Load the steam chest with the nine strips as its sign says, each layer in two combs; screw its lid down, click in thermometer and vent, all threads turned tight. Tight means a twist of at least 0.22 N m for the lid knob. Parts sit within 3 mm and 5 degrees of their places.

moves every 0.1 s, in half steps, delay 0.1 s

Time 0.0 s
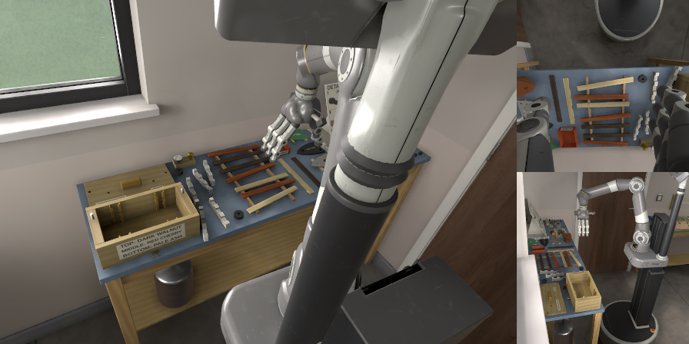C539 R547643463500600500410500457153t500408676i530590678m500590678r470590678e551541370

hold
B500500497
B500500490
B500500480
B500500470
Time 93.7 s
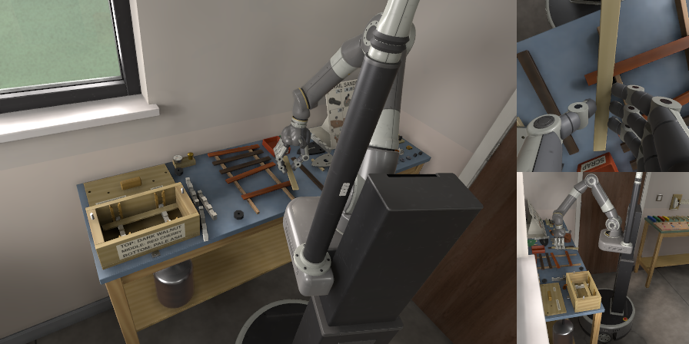C539 R554698507494599486400493493018t500479676i530520678m500519678r470519678e589555460

R474504489503534494500
R473504487503534496500
R474504489505536497500
R474502489505536497500
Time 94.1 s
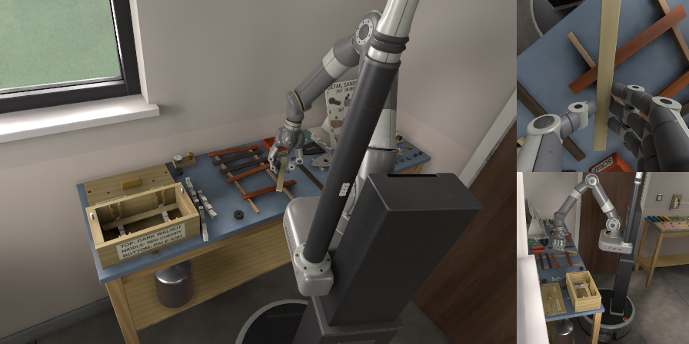C539 R548699505495599490403497522018t500479676i530520678m500519678r470519678e582553457

R473502487503534496500
R474504489503534496500
R475504491504536498500
R474504489504536498500
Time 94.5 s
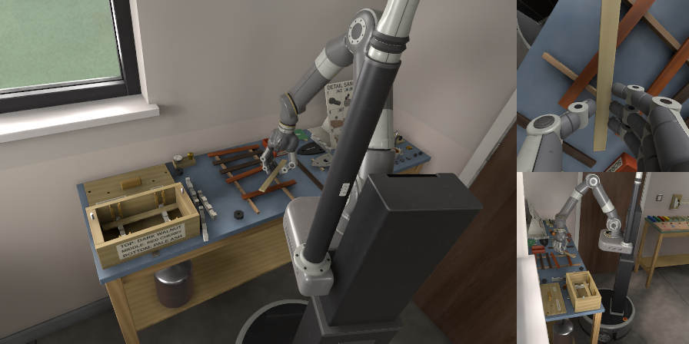C539 R543700503495600494410499544018t500479676i530520678m500519678r470519678e577553455

R475504486504534498500
R475504486504534498500
R474502489504536500500
R475502491504534500500
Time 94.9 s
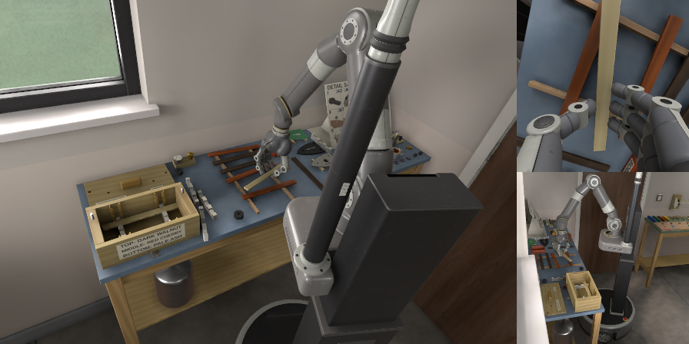C539 R537701500495600498426498567018t500479676i530520678m500519678r470519678e572552453

R476504490504532500500
R479504491504526498500i500495498
R486502494502520499500
R492500498501512502500
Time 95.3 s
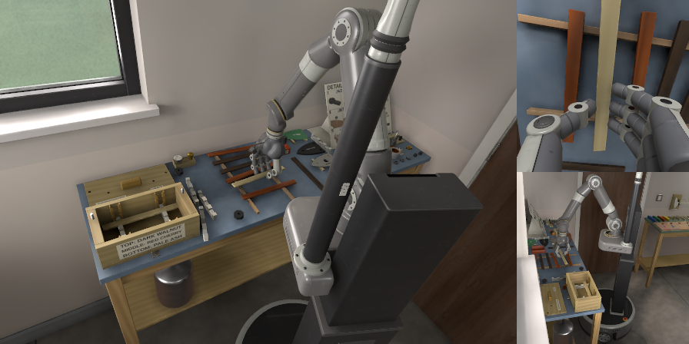C539 R532701498496600502444496583018t500479676i530520678m500519678r470519678e566551450

hold
hold
R500514500
R500528500501500497500
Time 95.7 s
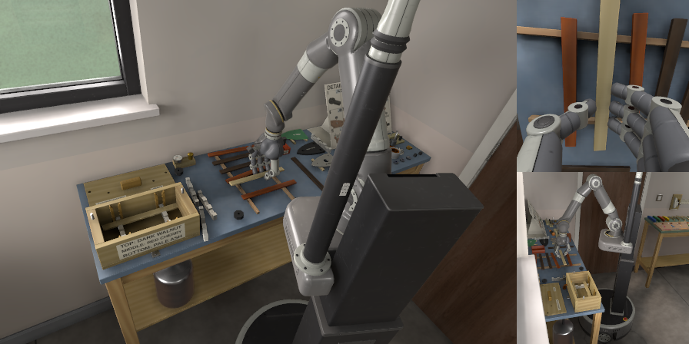C539 R531701498495600502449496586018t500479676i530520678m500519678r470519678e565551449

R500534500
R498530501
R502518499500502500500
hold
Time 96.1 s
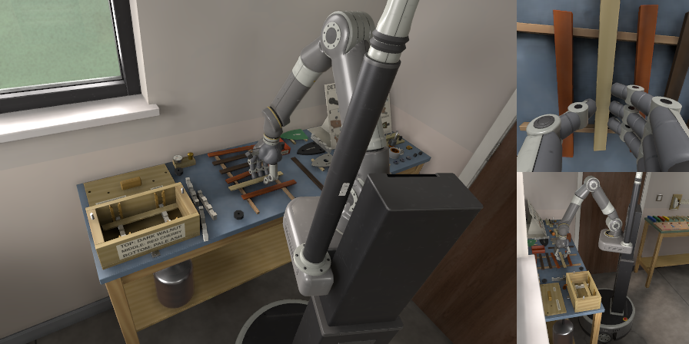C539 R531708498497600503448496586018t500479676i530520678m500519678r470519678e562555453

hold
Rt500507498i500497499m500496499r500496499
R500502500t500502500i500499500m500499500r500499500
Rt500499500i500501500m500501500r500501500
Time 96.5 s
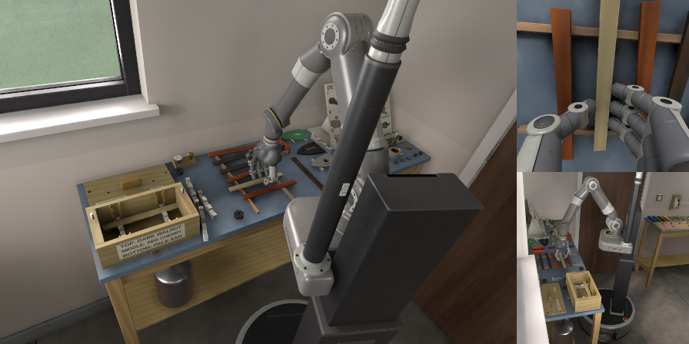C539 R531709498497600503449496586018t500479676i530520678m500519678r470519678e561555454

R500500500t500498500i500502500m500502500r500502500
Rt500497499i500504500m500504500r500504500
Rt500496500i500505500m500505500r500505500
Ri500503500
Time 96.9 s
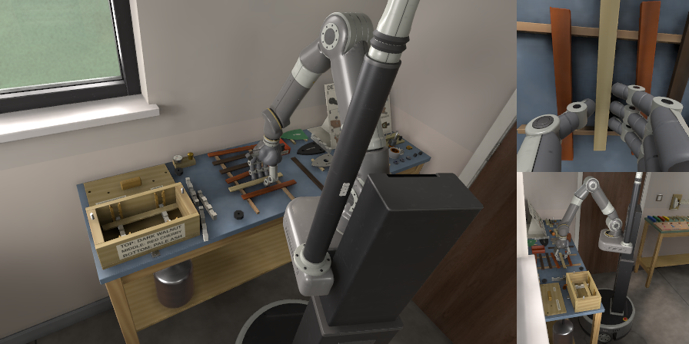C539 R531709498497600503449496586022t500476676i530522678m500521678r470521678e561555454

Rt500497500r500503500
hold
hold
Ri500501500
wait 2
R500482500
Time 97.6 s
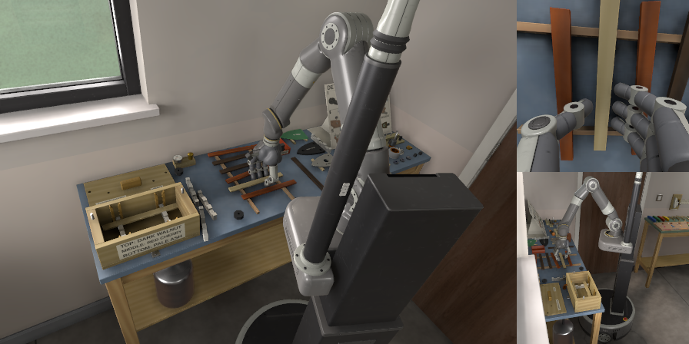C539 R531709498497600503449496586030t500472676i530525678m500525678r470525678e561555454

R499464498
R490452494
R476452486
R454468475502500499500
